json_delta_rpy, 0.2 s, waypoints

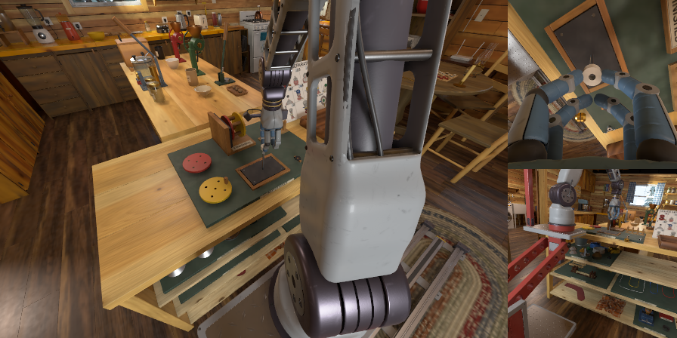R 701 -212 972, 0 -1 -100, 90 -43 0, 19, tips 19 -18 146, 18 18 146, -18 10 144, -18 -8 143. Base. Head -34 44. Camera 279 144 1385, 59 -40 -70, -56 -83 0

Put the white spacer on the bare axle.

{"arm": {"position": {"x": 0.6, "y": 0.9, "z": -9.0}, "rotation": {"roll": 0.1, "pitch": 0.0, "yaw": -0.1}, "grip": 0.04, "thumb": {"thumb_x": 0.0, "thumb_y": 7.2, "thumb_z": -2.1}, "index": {"index_x": 0.0, "index_y": -10.1, "index_z": -3.9}, "middle": {"middle_x": 0.0, "middle_y": -0.4, "middle_z": 0.1}, "ring": {"ring_x": 0.0, "ring_y": -0.6, "ring_z": 0.3}}, "base": {"forward": 0.0, "left": 0.2, "turn_left": 0.0}, "head": {"pan": 0.1, "tilt": 0.0}}
